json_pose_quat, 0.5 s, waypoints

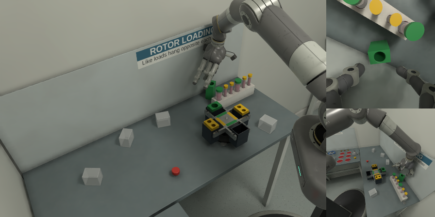R 431 -615 144, 14 -3 -99, 39 92 3, 65, tips 0 -45 176, 30 125 157, 0 43 178, -30 119 162. Base. Camera 412 621 980, 17 -74 -65, -98 -17 -6
{"arm": {"position": [0.431, -0.615, 0.144], "rotation": [0.070, 0.200, 0.977, 0.002], "gripper": 0.065, "thumb": [0.000, -0.045, 0.176], "index": [0.030, 0.125, 0.157], "middle": [0.000, 0.043, 0.178], "ring": [-0.030, 0.119, 0.162]}, "base": [0.000, 0.000, 0.000]}

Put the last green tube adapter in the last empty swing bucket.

{"arm": {"position": [0.426, -0.614, 0.112], "rotation": [0.072, 0.179, 0.981, 0.006], "gripper": 0.064, "thumb": [0.000, -0.043, 0.176], "middle": [0.000, 0.041, 0.178], "ring": [-0.030, 0.123, 0.158]}, "base": [0.000, 0.000, 0.001]}
